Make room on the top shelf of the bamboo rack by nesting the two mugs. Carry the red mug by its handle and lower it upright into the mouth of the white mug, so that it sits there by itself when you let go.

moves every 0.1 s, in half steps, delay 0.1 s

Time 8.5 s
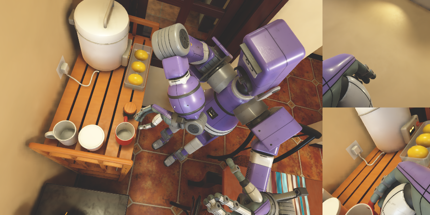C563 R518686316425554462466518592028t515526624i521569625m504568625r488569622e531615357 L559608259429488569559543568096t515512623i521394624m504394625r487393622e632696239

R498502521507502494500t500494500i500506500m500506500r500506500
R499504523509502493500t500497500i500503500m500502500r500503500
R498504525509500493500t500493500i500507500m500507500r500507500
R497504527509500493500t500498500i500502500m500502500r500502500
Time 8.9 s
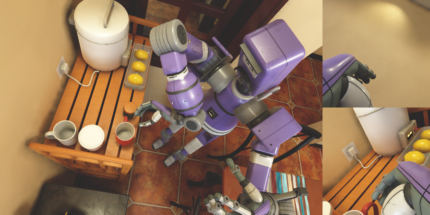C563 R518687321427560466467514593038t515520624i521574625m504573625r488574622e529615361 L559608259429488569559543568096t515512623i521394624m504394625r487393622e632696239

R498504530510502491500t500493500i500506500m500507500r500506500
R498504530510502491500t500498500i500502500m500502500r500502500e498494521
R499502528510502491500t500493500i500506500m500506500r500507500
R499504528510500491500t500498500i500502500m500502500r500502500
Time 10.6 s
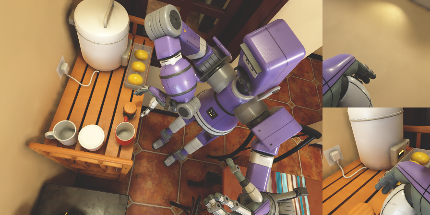C563 R517691338438576480471501596087t515496624i521597626m504598625r488598622e525616373 L559607259429488569559543568096t515512623i521394624m504394625r487393622e632696239

R479534493
R475540492
R473542493
R473540493
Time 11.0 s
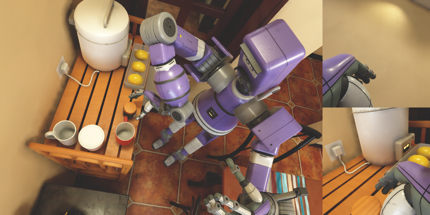C563 R511699336438576480470500595087t515496624i521597626m504598625r488598622e521621370 L559608259429488569559543568096t515512623i521394624m504394625r487393622e632696239

R477532493
R484522496
R493510497
hold
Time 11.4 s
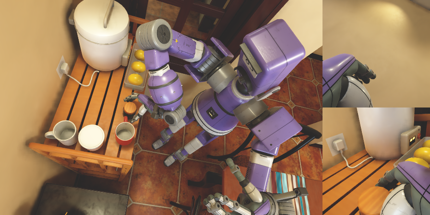C563 R508704335437576480470500595087t515496624i521597626m504598625r488598622e520625369 L559608259429488569559543568096t515512623i521394624m504394625r487393622e632696239

R500500500
Rt500503500i500498500m500497500r500498500
Rt500505500i500496500m500495500r500496500
Rt500505500i500496500r500496500
Rt500505500i500496500m500495500r500496500
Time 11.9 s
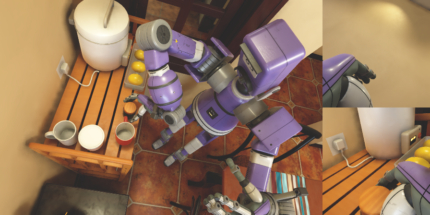C563 R508704335438576480470500595078t515500624i521594626m504593625r488595622e519625369 L559608259429488569559543568096t515512623i521394624m504394625r487393622e632696239

Rt500505500i500496500m500495500r500496500
Rt500505500i500496500m500495500r500496500
Rt500505500i500496500m500495500r500496500
Rt500505500i500496500m500495500r500496500
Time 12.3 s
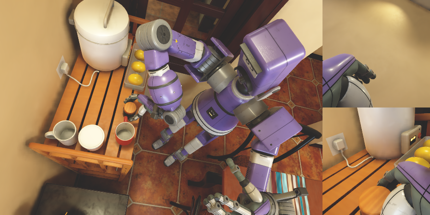C563 R508704335438576480470500595066t515506624i521589626m504587625r488590622e519625369 L559608259429488569559543568096t515512623i521394624m504394625r487393622e632696239

Rt500504500i500496500m500495500r500495500
Rt500504500i500496500m500499500r500495500
Rt500504500i500496500m500501500r500495500
Rt500504500i500495500m500501500r500495500
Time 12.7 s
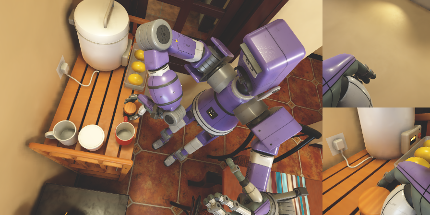C563 R508704335438576480470500595058t515512624i521583626m504585626r488583622e519625369 L559608259429488569559543568096t515512623i521394624m504394625r487393622e632696239

Rt500504500i500495500r500495500
Rt500504500i500500499r500495500
Rt500501500i500499500m500499500r500499500
Rt500507500i500496500m500498500r500499500
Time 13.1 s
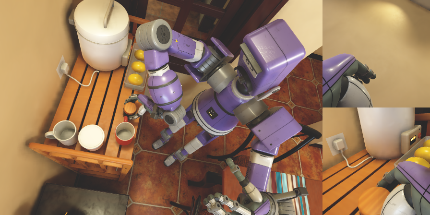C563 R508704335438576480470500595055t515513625i521582625m504585626r488580622e519625369 L559608259429488569559543568096t515512623i521394624m504394625r487393622e632696239

Rt500512499i500493500m500496500r500498499
Rt500513498m500497499
Rt500514498i500492499m500496499
Rm500496499r500498500
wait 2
R499494502
R498488506
R491488516
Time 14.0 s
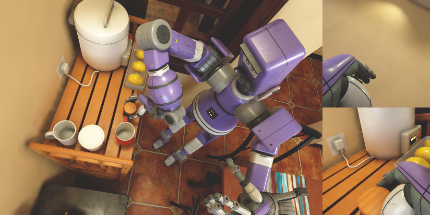C563 R507704335438576480470500595052t515515624i521580625m504583625r487580622e520624370 L559608259429488569559543568096t515512623i521394624m504394625r487393622e632696239

R484490523
R477494529e500492535
R476500531
R483504525
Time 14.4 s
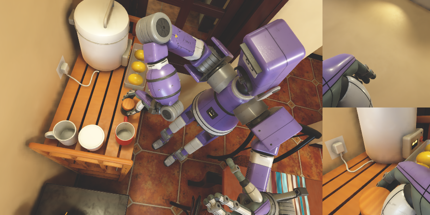C563 R503702340437575480470500595052t515515624i521580625m504583625r487580622e519623378 L559607259429488569559543568096t515512623i521394624m504394625r487393622e632696239

R489510515
R496508505
R497508501t501510499i499494500m500497500
Rt500503500i500498500m500499500r500499500
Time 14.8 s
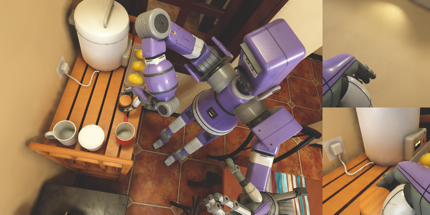C563 R501704343438575480470500595052t515515624i521580625m504583625r487580621e518624379 L559608259429488569559543568096t515512623i521394624m504394625r487393622e632696239

Rt500499500i500501500m500501500r500501500
Rt499499500m500502500r500502500
Rt499499500i500502500m500502500r500503500
Rt499498500i500502500m500503500r500503500
Rt500493500i500506500m500506500r500507500
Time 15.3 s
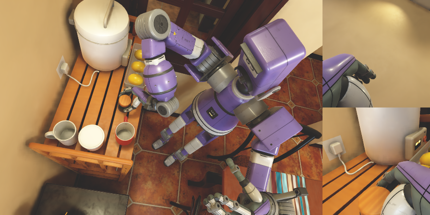C563 R501705343438576480470500595057t515512625i521583625m504586625r487582621e518624379 L559608259429488569559543568096t515512623i521394624m504394625r487393622e632696239

Rt500488500i500510500m500510500r500511500
Rt500488500i500511500m500510500r500511500
Rm500505500
Rm500501500
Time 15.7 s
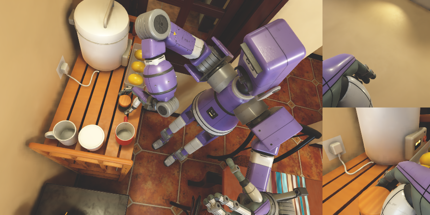C563 R501705343438576480470500595082t515498625i521595626m504597625r487595622e518624379 L559608259429488569559543568096t515512623i521394624m504394625r487393622e632696239

Rm500499500
R502498501
R506492502
R510484502
R512482503
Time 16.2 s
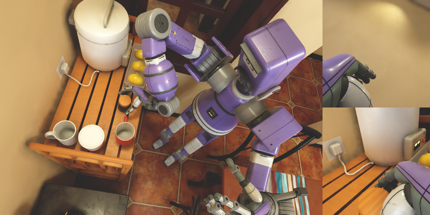C563 R502703343438575480470500595083t515498625i521595626m504596625r487595622e519623380 L559608259429488569559543568096t515512623i521394624m504394625r487393622e632696239

R514480504t500502500i500498500m500497500r500497500
R516476504t500504500i500496500m500496500
R517474505i500496500m500495500r500495500
R519472506t500503500i500496500m500495500r500496500
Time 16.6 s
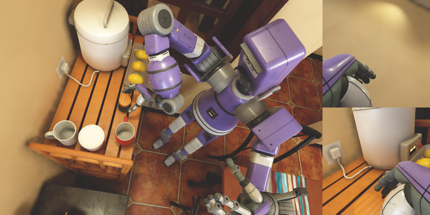C563 R506698344438576480470500595075t515501625i521592626m504592625r487592622e520620382 L559608259429488569559543568096t515512623i521394624m504394625r487393622e632696239

R520472504499500502500t500503500i500495500m500495500r500495500
R521474496496500505500t500503500m500495500r500495500
R523480486493498506500t500506500i500495500m500495500r500495500
R525482482491498507500t500509500i500495500m500495500r500495500
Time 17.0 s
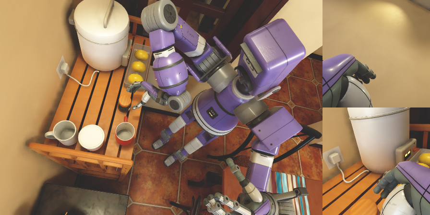C563 R510692344436573478469502595065t515505625i521586626m504585625r487585622e523617381 L559608259429488569559543568096t515512623i521394624m504394625r487393622e632696239

R525484482488498508500t500510500i500495500m500495500r500495500
R524488480487498510500t500508500i500495500m500495500r500495500
R523494477487498510500i500495500m500495500r500495500
R522496473487498510500t500503500i500495500m500495500r500495500
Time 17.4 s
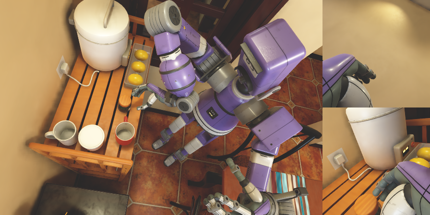C563 R515689339431566470467508594048t515516625i521579626m504579625r487579622e525615376 L559607259429488569559543568096t515512623i521394624m504394625r487393622e632696239

R522496473487498510500t500503500i500495500m500495500r500495500
R520496474487498510500t500504500i500495500m500495500r500495500
R518498477487498510500t500507500i500495500m500495500r500495500
R517496479488500508500t500505500i500494500m500495500r500495500e515492469
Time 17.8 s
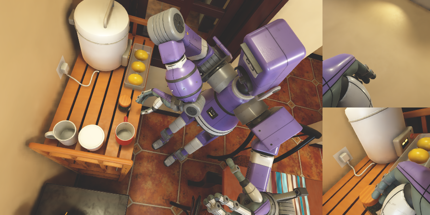C563 R520688333427557463465515593037t515521625i521573626m504572625r487573622e528614368 L559607259429488569559543568096t515512623i521394624m504394625r487393622e632696239

R517496481491500507500t500505500i500495500m500495500r500495500e517492470
R510498487494498504500t500502500i500499500m500499500r500496500
Rt500507498i500497499m500498499
Rt500503500i500497500m500498500
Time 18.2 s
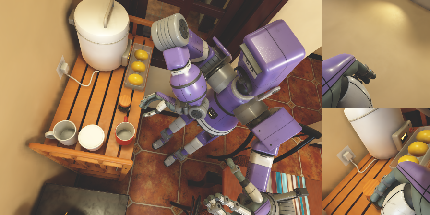C563 R522687330425553460464518591027t515526624i521569625m504569625r487567622e530613364 L559607259429488569559543568096t515512623i521394624m504394625r487393622e632696239

R499500502500500500500t500504499i500497500
R500502500499502502500t501507498i499496499m500498499
R496508498499504508500t500499500i499500500m500499500
R491518496496508514500i500501500
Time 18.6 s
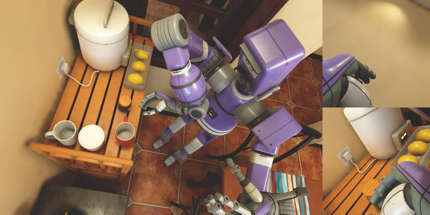C563 R521688330423551461465518592018t516532623i520564625m504566625r487567622e530614362 L559607259429488569559543568096t515512623i521394624m504394625r487393622e632696239

R485526494493512521500
R483532493494516526500
R482534492493518527500
R482536492492516529500
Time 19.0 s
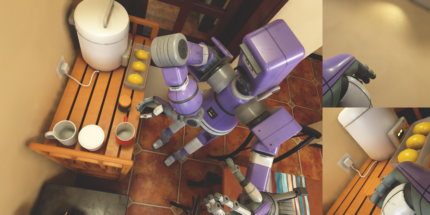C563 R518693329413537467471517594023t515528624i521566625m504566625r487567622e531619352 L559608259429488569559543568096t515512623i521394624m504394625r487393622e632696239

R481536494492516529500
R479536493490516528500
R469530491493514523500e493554471
R461524490495510517500e485544489
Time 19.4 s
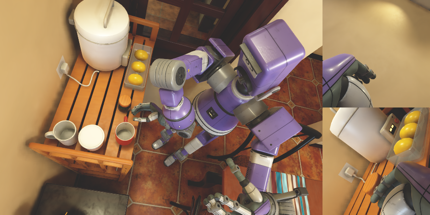C563 R512700328404513477480517596023t515528624i521566625m504566625r487567622e532633337 L559608259429488569559543568096t515512623i521394624m504394625r487393622e632696239

R462516493496506509500
R472508495
R484502497
hold
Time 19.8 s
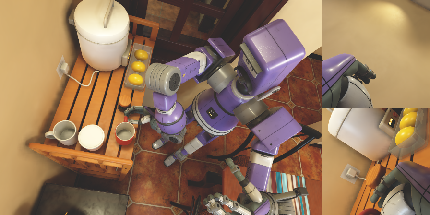C563 R505702326402509480482518597023t515528624i521566625m504566625r487567622e530636337 L559608259429488569559543568096t515512623i521394624m504394625r487393622e632696239

hold
Rt500502500i500499500m500497500r500497500
Rt500504500i500496500m500495500r500495500
Rt500504500m500495500r500495500
Rt500504500i500496500m500495500r500495500
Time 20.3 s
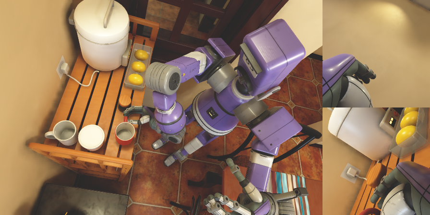C563 R505702326403509480481518597018t515530624i521564625m504562625r487563622e530636338 L559608259429488569559543568096t515512623i521394624m504394625r487393622e632696239

Rt500503500i500496500m500495500r500495500
Rt500504500i500496500m500495500r500495500
Rt500499500i500496500m500495500r500495500
Rt500498500i500496500m500500499r500495500
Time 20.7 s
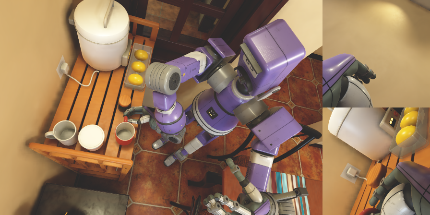C563 R505702326403509480481518597011t515532625i521559625m504558626r487557622e530636338 L559608259429488569559543568096t515512623i521394624m504394625r487393622e632696239

Ri500496500r500495500
Ri500496500
Ri500495500
Rt500505499i500499499
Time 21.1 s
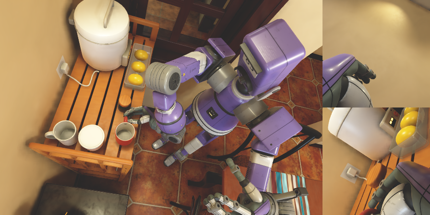C563 R505702326403509480481518597011t515530624i521554625m504558625r487552622e530636338 L559608259429488569559543568096t515512623i521394624m504394625r487393622e632696239

Rt501512497i500496498m500497499
Rt502518494i499493496m500496498
Rt502519494i499491496m500495498r501497498
Rt503519494i499490496m500495498r501495498
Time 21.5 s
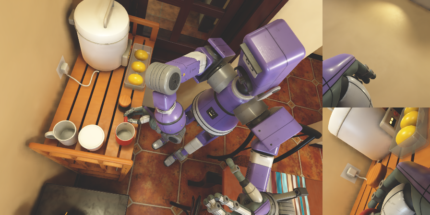C563 R505702326403509480481518597006t514534624i521553625m504557624r487552622e530636338 L559608259429488569559543568096t515512623i521394624m504394625r487393622e632696239

Ri499489496r501496498
Rt504519493m501494497
Rm501494498
R500496500
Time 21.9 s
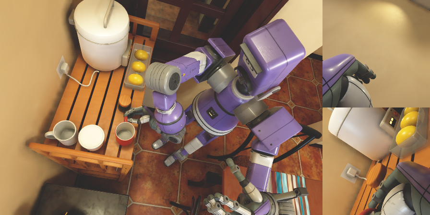C563 R505703326403509480481518597005t514535624i520553625m504557624r488551621e530636338 L559608259429488569559543568096t515512623i521394624m504394625r487393622e632696239

R500486500500498500500
R498470499500496500500
R498454499498494499500
R496440500498492499500
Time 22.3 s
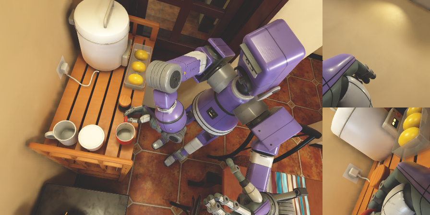C563 R505698326403509478479517596005t513534624i520552625m504557625r487553622e531631340 L559608259429488569559543568096t515512623i521394624m504394625r487393622e632696239

R490432502497486501500
R488430503499480502500
R483444504500474500500t507521493i500491496
R479460504498470499500
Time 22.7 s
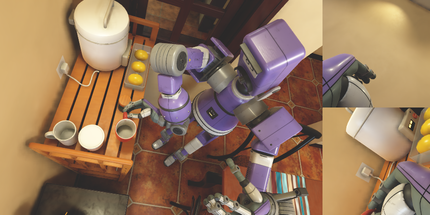C563 R503684326407509466468518593005t513534624i520552625m504557625r487553622e532618351 L559607259429488569559543568096t515512623i521394624m504394625r487393622e632696239

R477472503497470501500e491470562
R480476502499470502500e487480562
R484480502500474500500e484488563
R488486503498480499500e476502562
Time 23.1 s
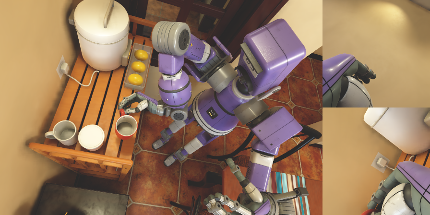C563 R499679326417509446448518583005t513534624i521551625m504557625r487553622e530613365 L559608259429488569559543568096t515512623i521394624m504394625r487393622e632696239

R493488501497490501500e484504537
R497498501
hold
R501498498498500499500t508521492i499492496m500493496
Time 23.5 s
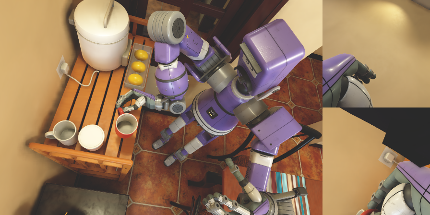C563 R498677326420509440442518580005t513534624i521551625m504557625r487553622e528613369 L559608259429488569559543568096t515512623i521394624m504394625r487393622e631696239

hold
R497500501
R483496499496500498500e488508523
R465490496494498498500e478516547
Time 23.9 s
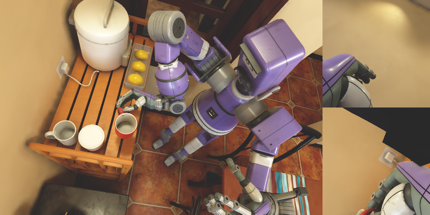C563 R497677326421509440442518579005t514534624i521552624m504557624r488552621e527614371 L559607259429488569559543568096t515512623i521394624m504394625r487393622e632696239

R443486496492498494500e472520571
R428484496492500494500e473522575
R414484494493500497500e473532569
R408488492494498500500e469548563
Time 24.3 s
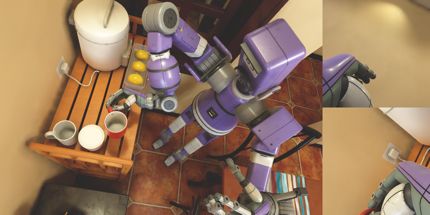C563 R484674324421509439442524578005t514534624i522552624m504557624r488552621e521619385 L559608259429489569559543568096t515512623i521394624m504394625r487393622e632696239

R405492493e465562561
R406500495e466570549
R406496497498500499500e473568539
R406498495e476566531
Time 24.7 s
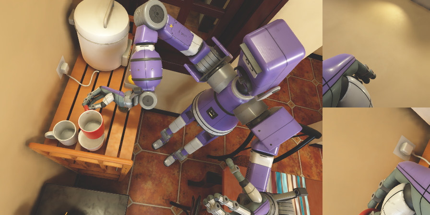C563 R463673323421508439442525577005t515534624i522552624m504557624r488552621e514633396 L559607259429489569559543568096t515512623i521394624m504394625r487393622e632696239

R415504497e480560516
R425508497e487542505
R443508496e493524497
R460514496e495512491
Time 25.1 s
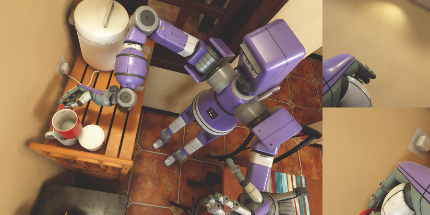C563 R445674322421508439442525578005t515534624i522552624m504557624r488552621e511642398 L559607259429489569559543568096t515512623i521394624m504394625r487393622e632696239

R482508497e497506492
hold
hold
hold
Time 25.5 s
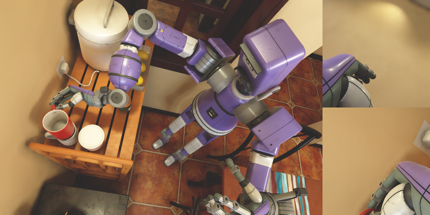C563 R442676322422508439442525577005t515534624i522552624m504557624r488552621e511643397 L559608259429488569559543568096t515512623i521394624m504394625r487393622e632696239

hold
hold
R501506498504500506500
R503512499507498509500
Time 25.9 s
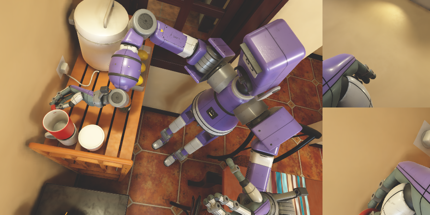C563 R442676322421508439442525577005t515534624i522552624m504557624r488552621e510643396 L559608259429488569559543568096t515512623i521394624m504394625r487393622e632696239

R502514501504498506500
R500512500
R500510500
R500508500e497512501
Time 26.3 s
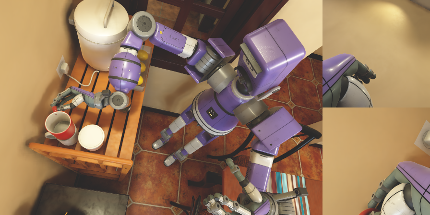C563 R442679322422506438440519578005t515534624i522552624m504557624r488552621e510645396 L559608259429488569559543568096t515512623i521394624m504394625r487393622e632696239

Re498512504
hold
hold
hold
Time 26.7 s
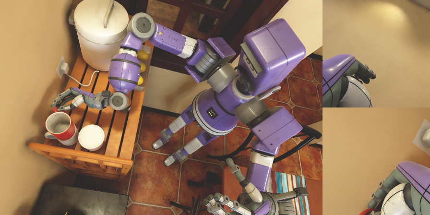C563 R442680322422506438440520578005t515534624i522552624m504557624r488552621e510646396 L559607259429488569559543568096t515512623i521394624m504394625r487393622e632696239

R500500500500500500500t506516495i499494498m500495498r500497499
Rt502505498i500498499m500498499r500499500
Rt500499500i500501500m500501500r500501500
Rt500499500m500501500r500501500
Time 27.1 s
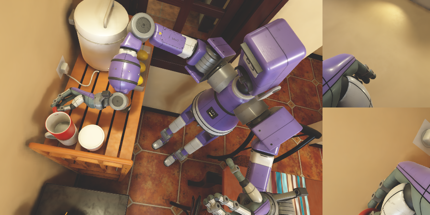C563 R442680322422507438440519578007t515533624i522553625m504557624r487552622e510646396 L559608259429488569559543568096t515512623i521394624m504394625r487393622e632696239

R502500501500500500500t500499500i500502500m500502500r500502500
Rt501498500i500502500m500502500r500503500
R500500500t501495500i500508500m500506500r500508500
Ri500509500r500509500
